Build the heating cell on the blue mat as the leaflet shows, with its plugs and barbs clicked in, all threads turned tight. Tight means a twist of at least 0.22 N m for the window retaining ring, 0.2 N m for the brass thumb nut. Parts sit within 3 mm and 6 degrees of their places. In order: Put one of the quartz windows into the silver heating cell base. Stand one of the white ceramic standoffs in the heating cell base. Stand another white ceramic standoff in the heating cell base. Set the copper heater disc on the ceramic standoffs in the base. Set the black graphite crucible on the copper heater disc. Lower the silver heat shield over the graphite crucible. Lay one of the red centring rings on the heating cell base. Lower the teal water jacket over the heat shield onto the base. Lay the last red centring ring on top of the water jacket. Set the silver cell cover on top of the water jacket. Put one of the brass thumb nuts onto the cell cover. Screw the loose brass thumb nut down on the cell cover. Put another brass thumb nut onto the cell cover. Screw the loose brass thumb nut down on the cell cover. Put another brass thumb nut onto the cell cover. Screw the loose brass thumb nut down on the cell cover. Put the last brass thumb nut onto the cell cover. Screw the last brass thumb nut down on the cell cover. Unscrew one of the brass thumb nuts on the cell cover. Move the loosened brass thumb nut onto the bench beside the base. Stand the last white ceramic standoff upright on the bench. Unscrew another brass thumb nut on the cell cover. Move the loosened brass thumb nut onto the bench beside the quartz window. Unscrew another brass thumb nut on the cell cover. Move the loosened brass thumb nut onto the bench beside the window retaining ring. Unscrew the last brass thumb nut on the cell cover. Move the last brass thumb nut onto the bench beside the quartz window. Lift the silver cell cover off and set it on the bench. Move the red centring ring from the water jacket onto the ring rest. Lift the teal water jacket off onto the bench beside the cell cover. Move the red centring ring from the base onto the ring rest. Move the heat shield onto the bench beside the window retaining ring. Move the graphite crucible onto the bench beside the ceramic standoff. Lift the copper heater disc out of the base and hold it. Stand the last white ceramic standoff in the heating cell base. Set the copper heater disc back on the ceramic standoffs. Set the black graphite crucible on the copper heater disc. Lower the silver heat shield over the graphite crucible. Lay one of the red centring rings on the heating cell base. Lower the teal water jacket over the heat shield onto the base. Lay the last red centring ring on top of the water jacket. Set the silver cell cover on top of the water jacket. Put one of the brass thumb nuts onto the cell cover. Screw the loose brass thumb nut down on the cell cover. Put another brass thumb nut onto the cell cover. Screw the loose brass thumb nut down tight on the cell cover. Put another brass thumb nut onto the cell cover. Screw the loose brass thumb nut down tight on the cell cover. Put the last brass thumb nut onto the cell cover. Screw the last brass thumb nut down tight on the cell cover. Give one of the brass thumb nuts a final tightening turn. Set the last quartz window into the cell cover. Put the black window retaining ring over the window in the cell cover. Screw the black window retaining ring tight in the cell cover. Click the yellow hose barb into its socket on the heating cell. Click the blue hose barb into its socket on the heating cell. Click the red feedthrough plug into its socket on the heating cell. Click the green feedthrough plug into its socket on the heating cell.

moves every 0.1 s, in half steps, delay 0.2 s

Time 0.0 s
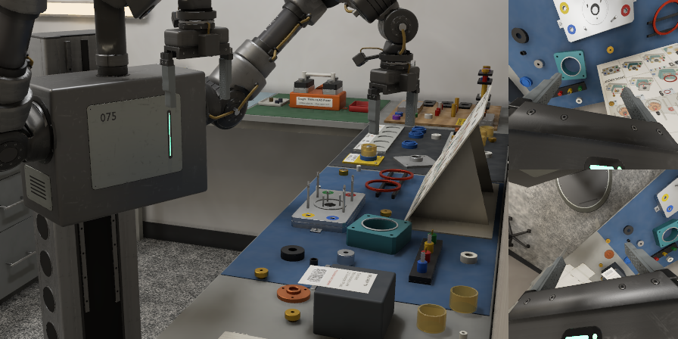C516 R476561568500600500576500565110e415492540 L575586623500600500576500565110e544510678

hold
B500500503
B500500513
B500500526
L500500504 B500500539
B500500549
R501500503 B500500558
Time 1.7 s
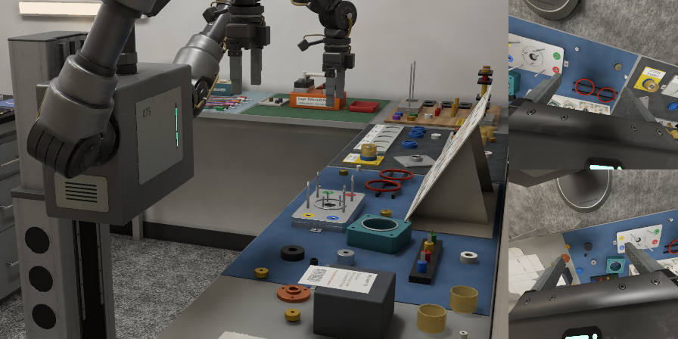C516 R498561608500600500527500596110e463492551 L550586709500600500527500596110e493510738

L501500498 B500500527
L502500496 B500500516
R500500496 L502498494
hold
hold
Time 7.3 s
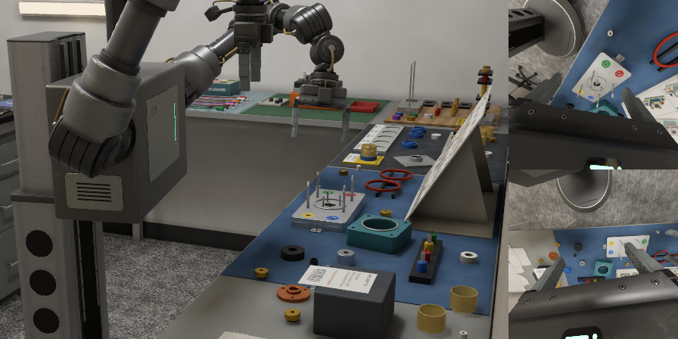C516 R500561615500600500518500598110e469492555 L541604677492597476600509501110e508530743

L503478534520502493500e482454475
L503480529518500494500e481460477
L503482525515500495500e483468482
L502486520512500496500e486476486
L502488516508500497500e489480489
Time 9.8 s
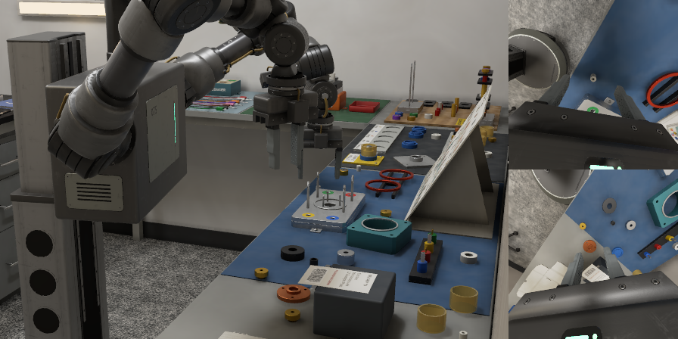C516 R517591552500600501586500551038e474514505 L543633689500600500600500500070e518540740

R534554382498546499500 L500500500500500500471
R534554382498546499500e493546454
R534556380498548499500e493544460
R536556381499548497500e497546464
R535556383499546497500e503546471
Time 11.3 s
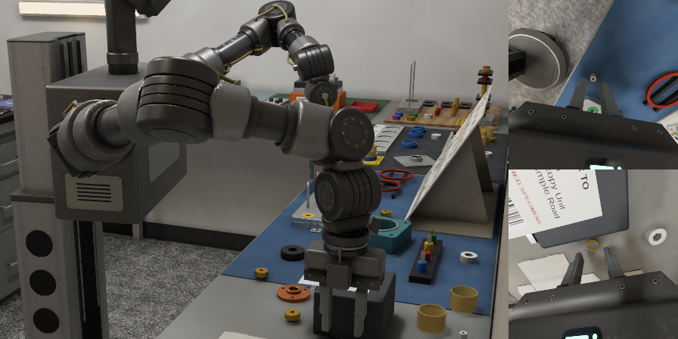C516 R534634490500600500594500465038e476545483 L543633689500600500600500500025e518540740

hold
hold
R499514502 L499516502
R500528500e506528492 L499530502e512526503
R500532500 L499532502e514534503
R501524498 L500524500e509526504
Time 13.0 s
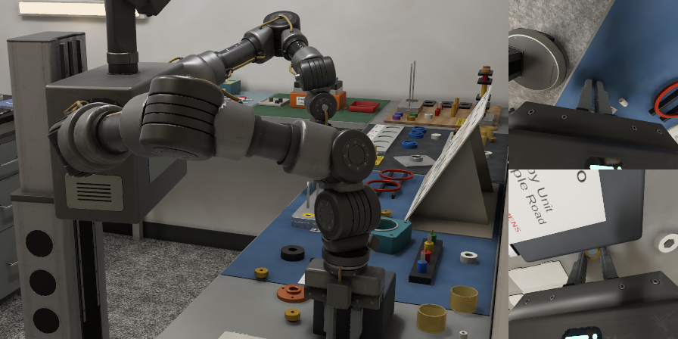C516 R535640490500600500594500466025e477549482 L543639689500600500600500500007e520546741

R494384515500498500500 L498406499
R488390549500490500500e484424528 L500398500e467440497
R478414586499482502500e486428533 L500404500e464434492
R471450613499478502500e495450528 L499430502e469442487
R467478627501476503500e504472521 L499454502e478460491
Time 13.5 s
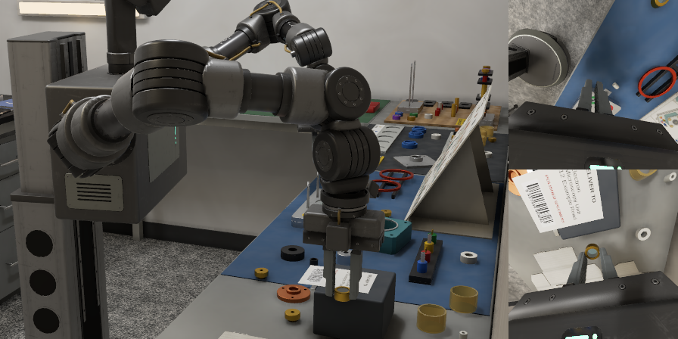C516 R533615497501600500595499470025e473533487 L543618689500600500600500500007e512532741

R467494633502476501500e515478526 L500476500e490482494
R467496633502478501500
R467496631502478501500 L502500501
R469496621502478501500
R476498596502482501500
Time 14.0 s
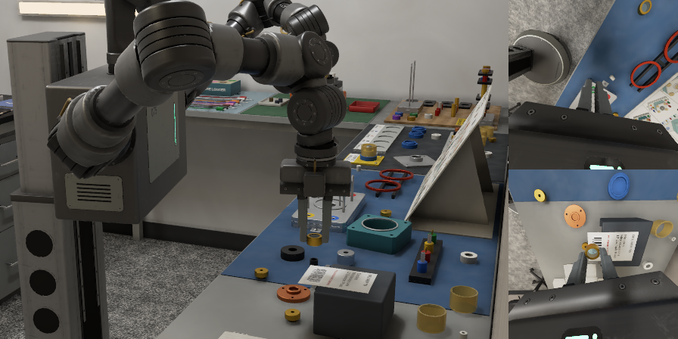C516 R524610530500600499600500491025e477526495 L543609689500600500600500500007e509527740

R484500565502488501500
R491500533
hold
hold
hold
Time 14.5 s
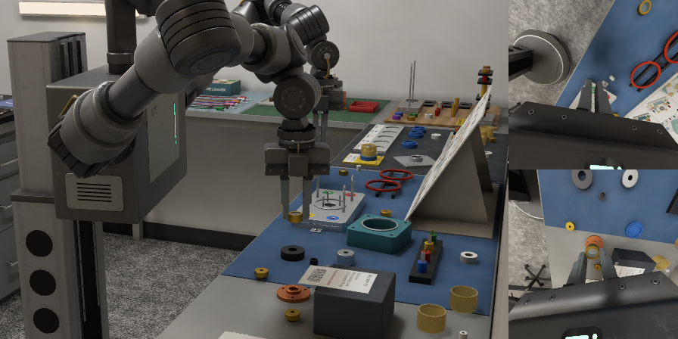C516 R520609548500600499600500502025e482524501 L543609689500600500600500500007e509527740

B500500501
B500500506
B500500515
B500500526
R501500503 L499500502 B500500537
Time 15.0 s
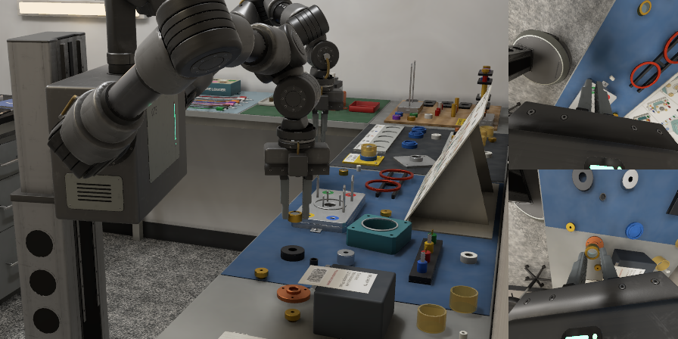C516 R520609549500600500600500503025e484524502 L542609690500600500600500501007e507527741

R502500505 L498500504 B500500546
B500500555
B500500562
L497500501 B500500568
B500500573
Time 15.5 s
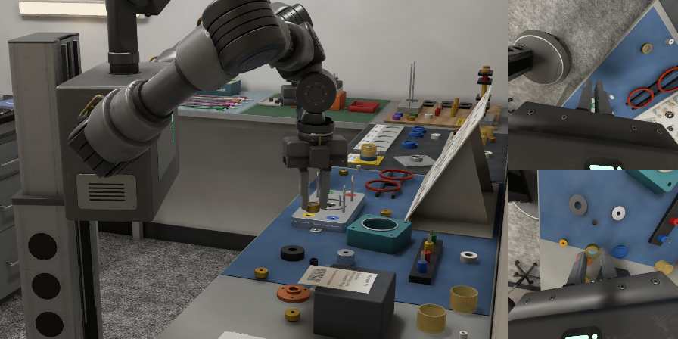C516 R532609567500600500598500520025e506524517 L529609710500600500598500518007e484527755

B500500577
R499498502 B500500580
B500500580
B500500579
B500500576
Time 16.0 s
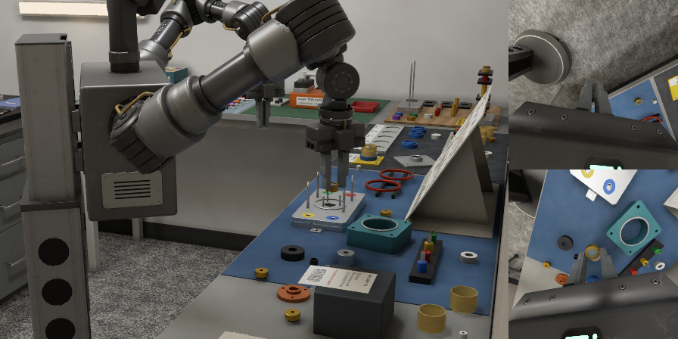C516 R543609601500600500589500546025e533524546 L501609737500600500590500545007e444527768

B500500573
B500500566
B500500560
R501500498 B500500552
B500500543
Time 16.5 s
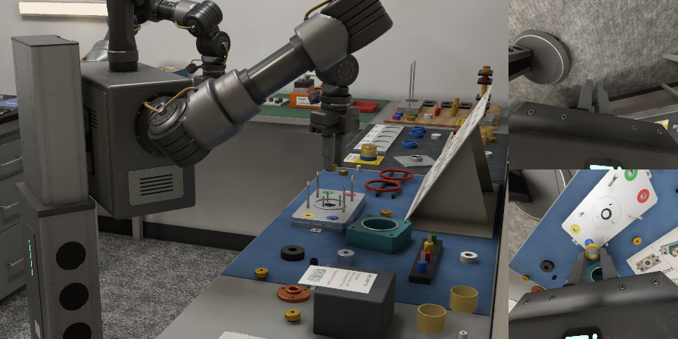C516 R545609635500600500573500569025e550524578 L467609754500600499574500567007e405527769

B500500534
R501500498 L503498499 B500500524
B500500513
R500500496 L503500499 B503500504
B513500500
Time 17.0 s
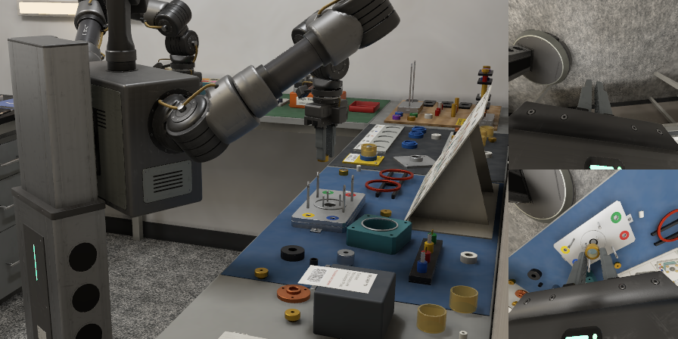C516 R542609652500600500563500578025e554524593 L449609759500600500564500577007e389527766

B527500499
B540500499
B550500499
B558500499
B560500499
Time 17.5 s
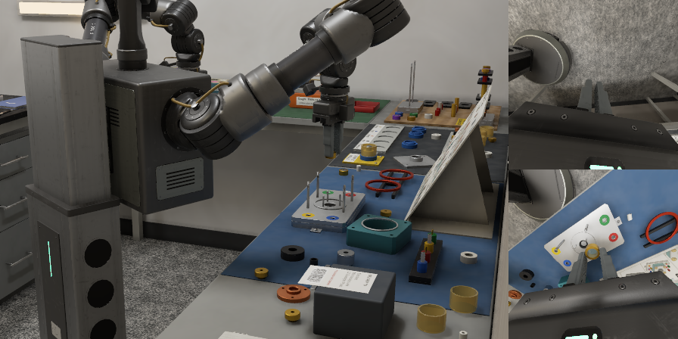C516 R552609660500600500563500578025e567524603 L459609767500600500564500577007e401527777

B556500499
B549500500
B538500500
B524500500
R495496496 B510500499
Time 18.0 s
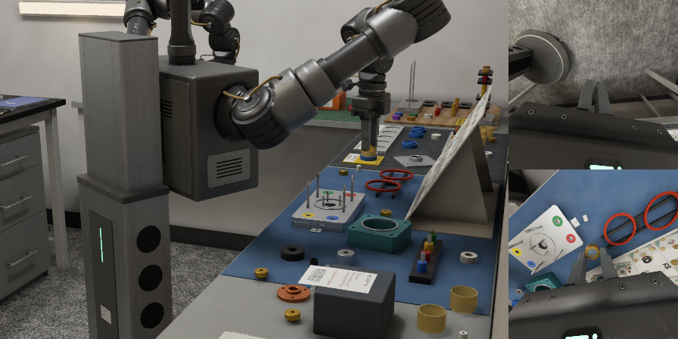C516 R576610679500600500563500578025e589524621 L483609787500600499564501577007e424527795

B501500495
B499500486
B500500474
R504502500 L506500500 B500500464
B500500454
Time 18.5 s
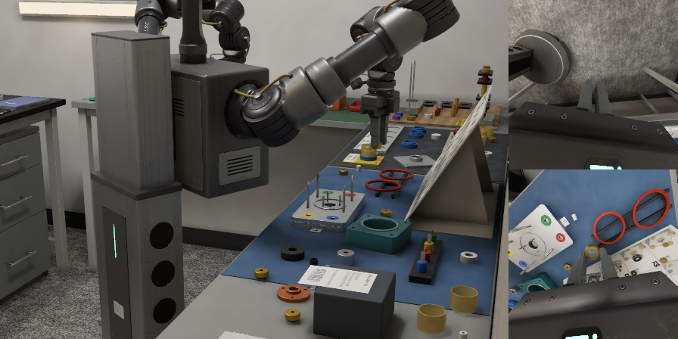C516 R579609678501600500565500576025e589524617 L489609788500600500566500575007e431527797

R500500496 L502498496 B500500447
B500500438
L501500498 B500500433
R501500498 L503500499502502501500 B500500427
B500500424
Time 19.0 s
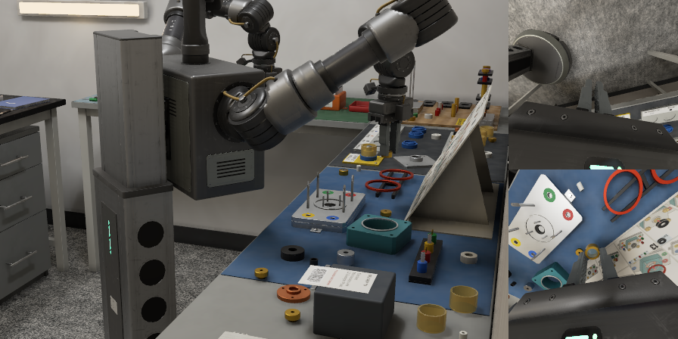C516 R581609653500600500579500562025e578524590 L515609779500600500580500560007e462527799

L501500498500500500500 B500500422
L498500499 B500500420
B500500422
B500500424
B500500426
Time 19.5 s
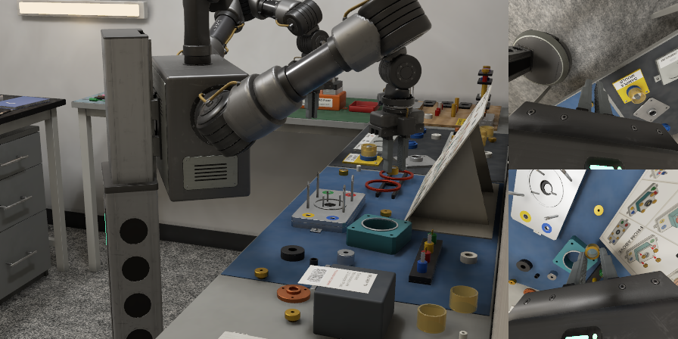C516 R576609617500600500593500536025e554524557 L549609756500600500594500534007e505527791

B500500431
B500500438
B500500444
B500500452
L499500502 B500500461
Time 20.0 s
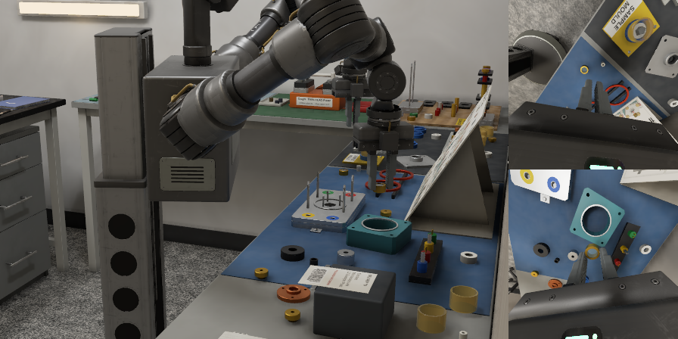C516 R562609587500600500599500511025e527524536 L573609729500600500600500508007e538527775

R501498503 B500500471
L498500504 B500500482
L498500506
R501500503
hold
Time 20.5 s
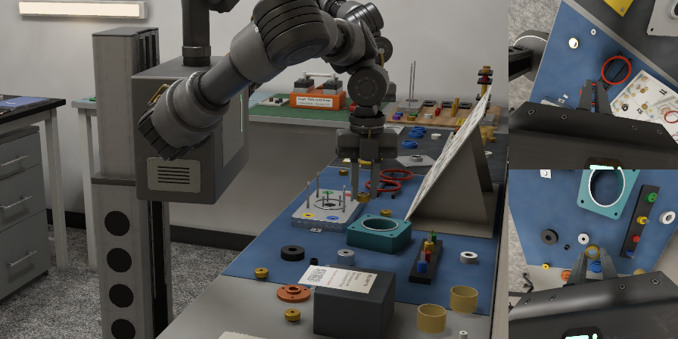C516 R554609576500600500600500500025e515524530 L580609716500600500600500497007e549527767

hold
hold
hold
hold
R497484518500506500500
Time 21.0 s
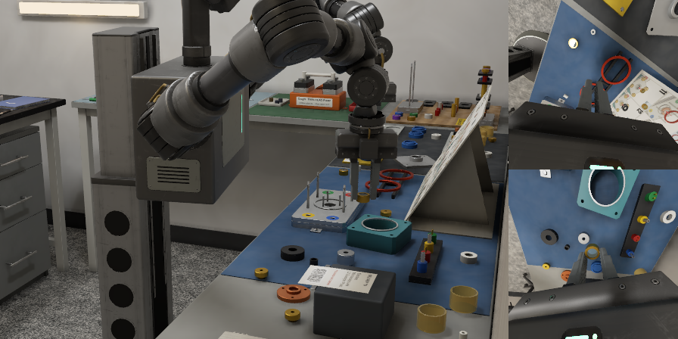C516 R554609576500600500600500500025e515524530 L580609716500600500600500497007e548527768

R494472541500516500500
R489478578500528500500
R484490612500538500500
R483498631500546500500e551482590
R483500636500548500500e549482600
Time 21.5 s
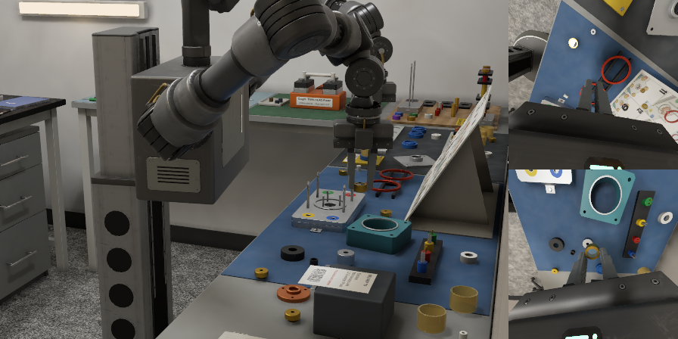C516 R552606588500600500599500485025e521520540 L580609716500600500600500497007e548527767

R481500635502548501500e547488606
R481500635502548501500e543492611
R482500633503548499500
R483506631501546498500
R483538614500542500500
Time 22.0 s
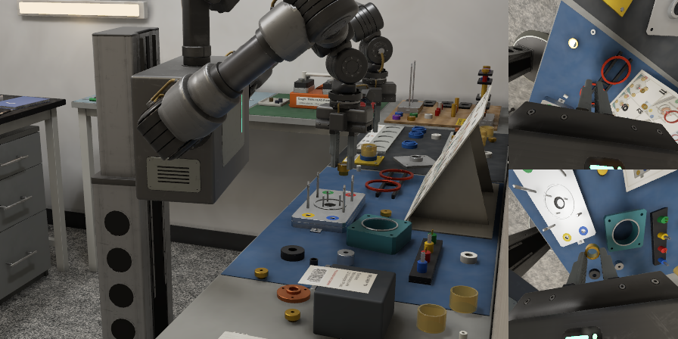C516 R548605623500600499584500445025e532517568 L580609716500600500600500497007e548527767

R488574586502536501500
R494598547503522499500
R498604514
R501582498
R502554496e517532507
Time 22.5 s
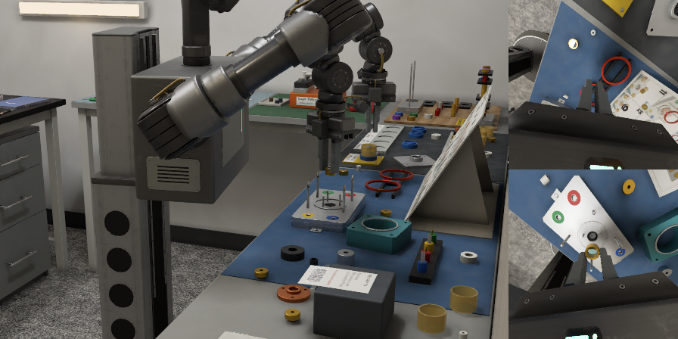C516 R544622646500600500564500423025e544530589 L580609716500600500600500497007e548527768

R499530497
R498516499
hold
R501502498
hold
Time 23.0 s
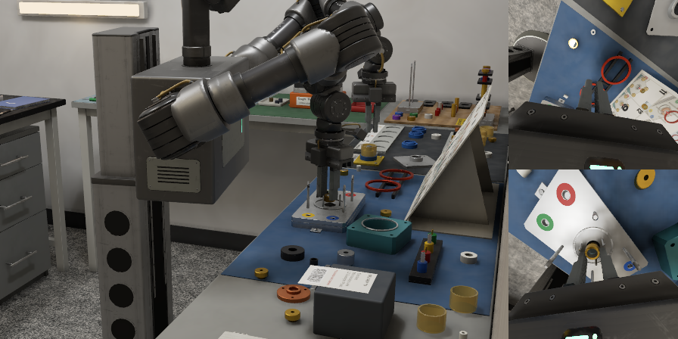C516 R544633645500600500564500423025e546535590 L580609716500600500600500497007e548527768

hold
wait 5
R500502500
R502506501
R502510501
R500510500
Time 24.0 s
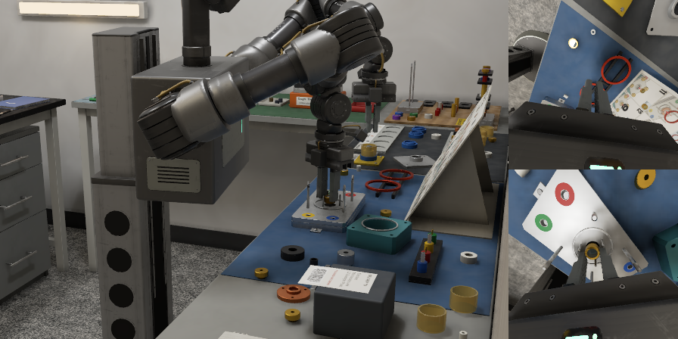C516 R545633645500600500564500423025e546536590 L580609716500600500600500497007e548527767

R500510500
R501510498
R500508500
R500504500
hold
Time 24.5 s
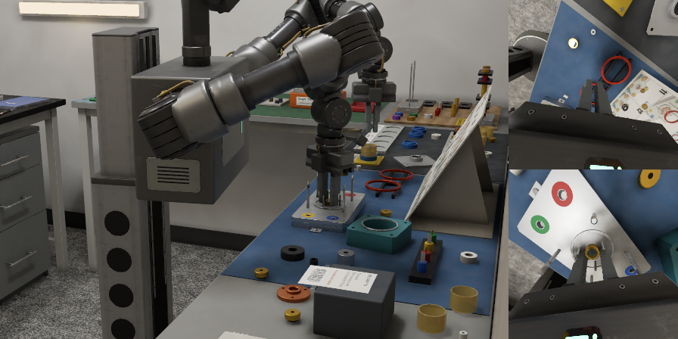C516 R545636645500600500564500423025e547538590 L580609716500600500600500497007e548527767

hold
R500502500500500500510
R500502500500500500508
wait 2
R500486500
R498460499
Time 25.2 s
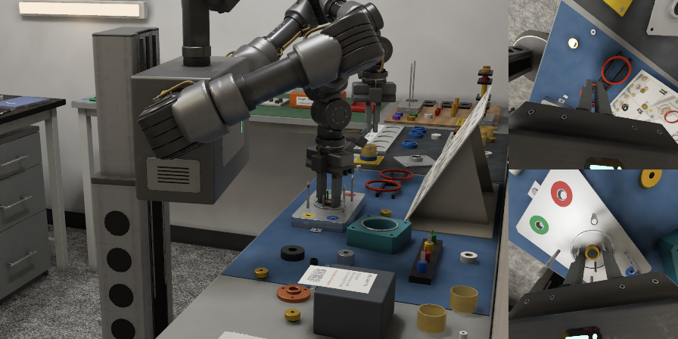C516 R545636645500600500564500423033e547538591 L580609716500600500600500497007e548527768

R499428497 L495490491500508500500
R500400494499502502500 L488476476500520500500
R504404474499522502492 L477474445500542500500
R510438439498556504500 L463484407500566500500
R517474412497580507500e487492417 L454496381500584500500e529464415
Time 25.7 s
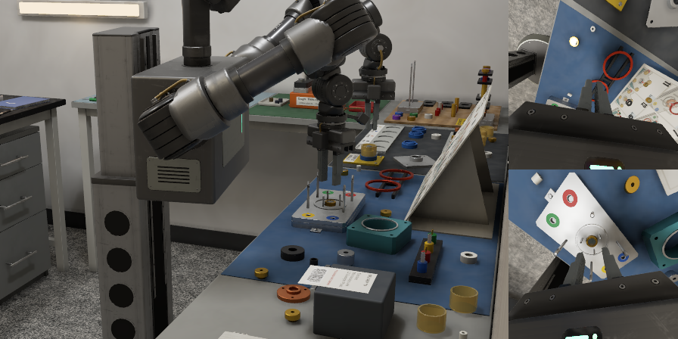C516 R545618643500600500559500420033e541526585 L578606711500600500598500482007e549524764

R520498398497588507500e490506409 L453500372500592500500e528464401
R520504400499588508500 L451500374500594500500e526468394
R519506402499588508500 L446500374499594502500e525474387
R519504402500586506500 L447500372499594502500e518478382
R520506400501588507500 L448502370497594501500e512482377
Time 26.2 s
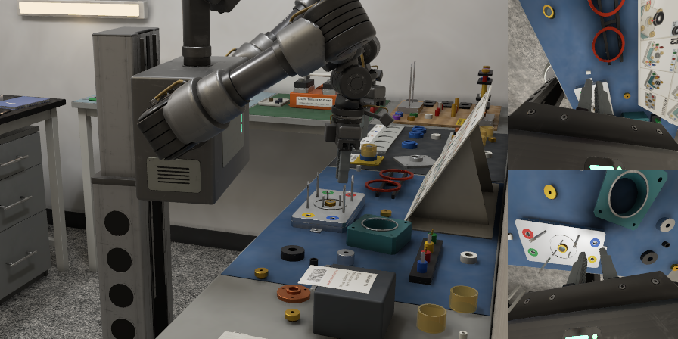C516 R550615619493600501487500401025e538528560 L565605679500600501554501416007e556515738

R520504400501588507500 L449506371497594501500e506488375
R522506401502586505500e452510411 L452516376498592499500e502498375
R523506403505588504500e444508414 L459544401498578499500e510518387
R523502403505588504500 L475578440497550501500e525542417
R524502406506586502500 L491588475499524502500
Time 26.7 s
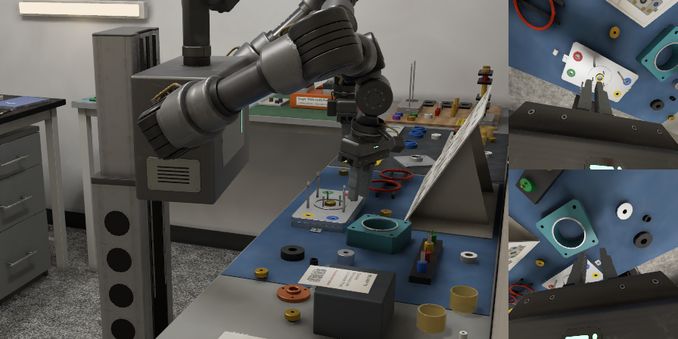C516 R556617592492599511419500441025e527533535 L552610648501600501476501403007e558514705

R526506405506586502500 L500572494
R525506402506586502500 L500544500
R523504401504588500500 L499524502498500499500
R523502401505586498500e442524448 L499510502
R526504400505586498500e444524453
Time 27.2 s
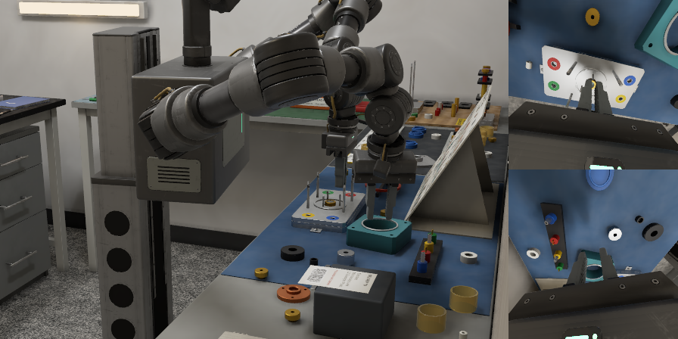C516 R562618566503598519401499517025e512542515 L551625644500600500465500406007e564524696

R526504400504586495500e448524459
R527504399504588495500e454524466 L500500500
R527504399504588495500
R526504396502588494500
R526504396500588494500
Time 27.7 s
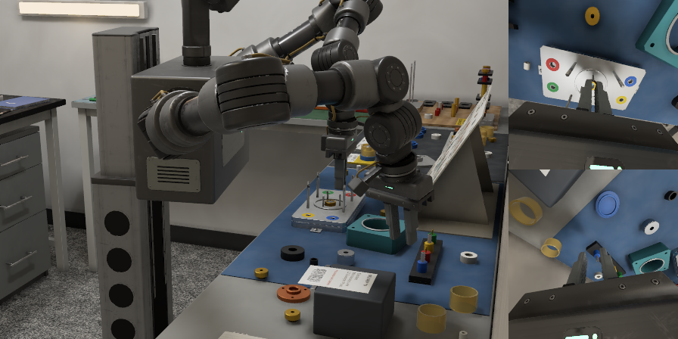C516 R569619540520597515444499583025e499548505 L551626644500600500465500406007e564524696

R524504395499586493500
R524506395499586493500e492508494
R526510396499586493500e504506500
R526522405497580492500e517508505
R528544427496564494500
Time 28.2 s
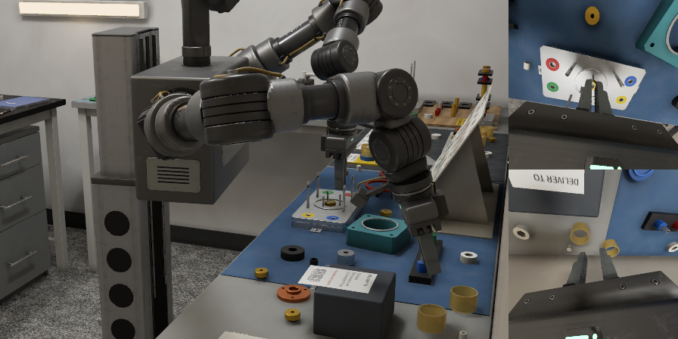C516 R575621512530595495520499598025e496552502 L551626644500600500465500406007e564524696

R525554454497540497500
R520548478498518499500
R512532492
R507518499
R504508502
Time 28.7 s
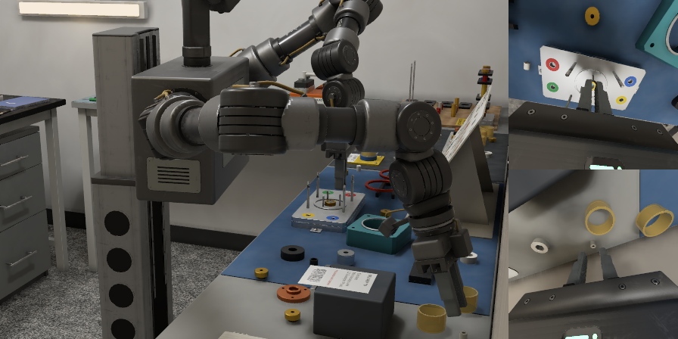C516 R581632500529594483551500586025e502557504 L551626644500600500465500406007e564524697

R502504501
hold
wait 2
L502500501
hold
L503502499
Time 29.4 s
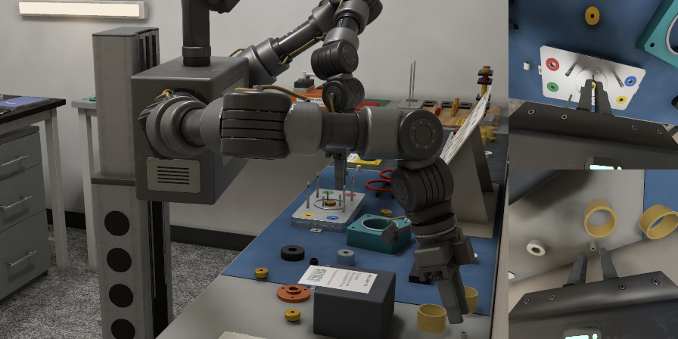C516 R581633500529594483550500587025e502558504 L551626644500600500465500406007e564524697

L503506499
L502510501
L499512502
L499512502
L500512500
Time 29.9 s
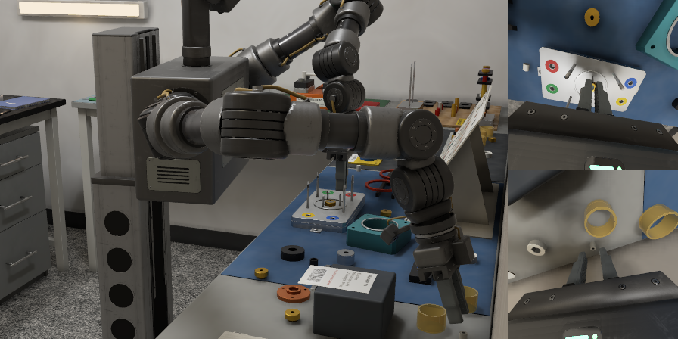C516 R581633500529594483550500587025e502558504 L552627644500600500465500406007e565525696

L500512500
L500512500
L500512500
L500510500
L500510500
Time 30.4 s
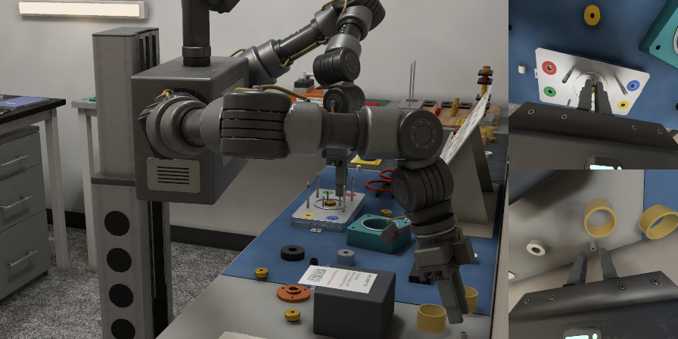C516 R581633500529594483550500587025e502558504 L552631644500600500465500406007e566528695

L499512502
L499512502
L500510500
L500508500
hold
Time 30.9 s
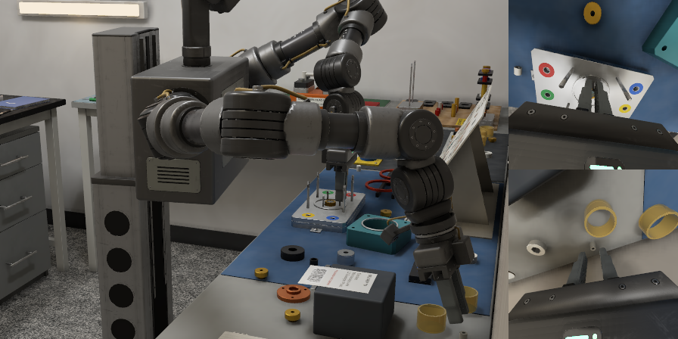C516 R581633500529594483550500587025e502558504 L552634644500600500465500406007e567530694

hold
hold
R505514498498500499500
R509528495
R509532495
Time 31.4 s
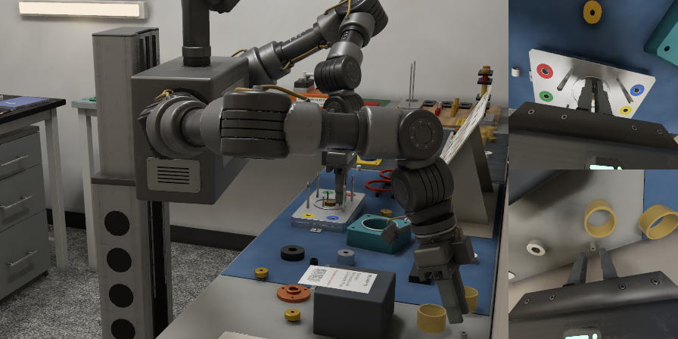C516 R581634500529594483550500587025e502558504 L552634644500600500465500406007e567530694

R508522497501500498500
R503514497
R503508499
R501504498
hold
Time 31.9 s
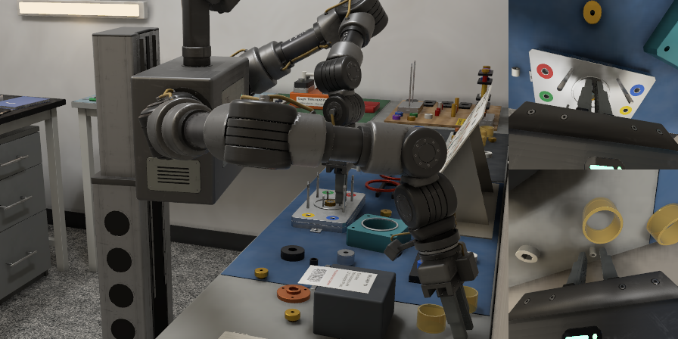C516 R583640499530594483550500586025e504561504 L552634644500600500465500406007e567530694

R500500500
R499500502500500500484 L498500499500500500514
hold
L500500500
hold
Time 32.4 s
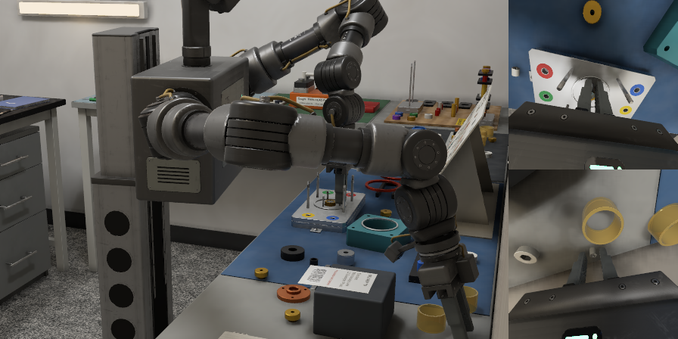C516 R583640499530594483550500587015e504561504 L552634644500600500465500406021e567530694

R500496500 L500496500
R492478503 L500474500
R485452509500500500497 L500448500
R476422516e476458496 L499418502e467440527
R468402519e472446499 L498404504e459432531
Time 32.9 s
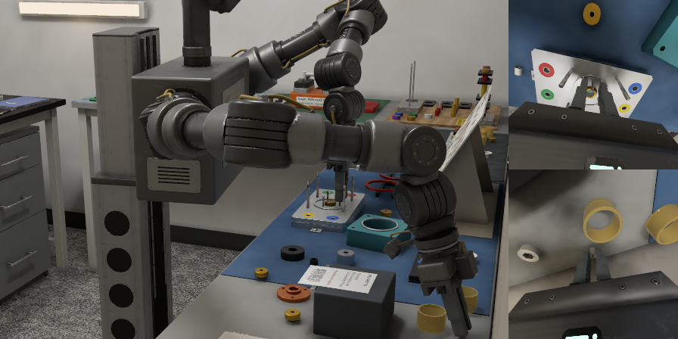C516 R582635499530594483550500587011e502559503 L552629644500600500465500406021e566527696

R466398520e470436505 L497418501
R469404517e472434510 L500444500
R478428512e478444512 L502472501
R487450510e485462509
R493476506 L500500500
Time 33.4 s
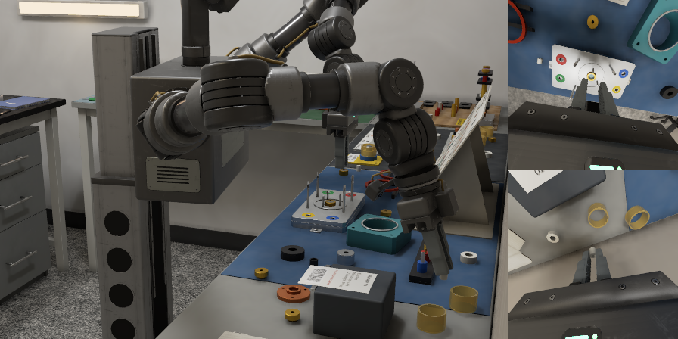C516 R574611504530594483550500587011e494544504 L552611644500600500465500406021e558515702

hold
hold
hold
B499500499
B493500490
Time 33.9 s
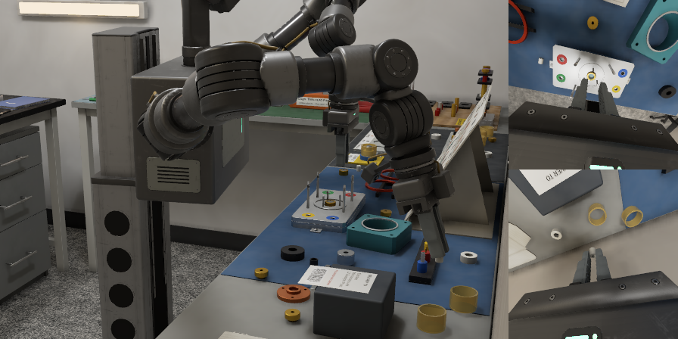C516 R573609504530594483550500586011e493542505 L552611644500600500465500406021e558515702

B482500475
R493498497 L494498498 B471501457
R486494497 B462502443
B455503435
L496498500 B454503436
